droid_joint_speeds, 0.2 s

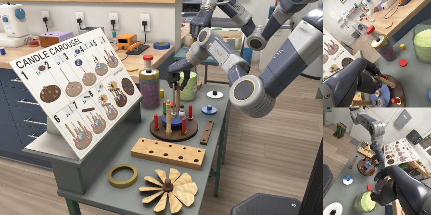R joints 50 46 -38 96 74 -107 -49, 452 -231 1083, 3 6 -100, 33 94 6, 33, tips 14 23 124, 24 71 125, 7 71 125, -10 40 66, -22 39 59. L joints 14 43 -69 89 12 -76 48, 519 -26 956, 4 -2 -100, -98 22 -4, 9, tips 15 -35 124, 24 -59 125, 6 -59 125, -10 -43 56, -22 -42 51. Torso joints 681. Base. Camera 350 927 1380, 22 -85 -47, -97 -23 -2

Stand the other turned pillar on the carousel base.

[0.00, 0.00, 0.00, 0.01, 0.00, 0.00, 0.00, 0.66, 0.000, 0.000, 0.000, 0.000, 0.000, 0.000, 0.000, 0.000, 0.000, 0.000, 0.000, 0.000, 0.000, 0.000, 0.000, 0.02, -0.08, -0.04, -0.05, -0.07, 0.10, 0.00, 1.00, 0.000, 0.000, 0.000, 0.000, 0.000, 0.000, 0.000, 0.000, 0.000, 0.000, 0.000, 0.000, 0.000, 0.000, 0.000, 0.000, 0.000, 0.000, 0.00]
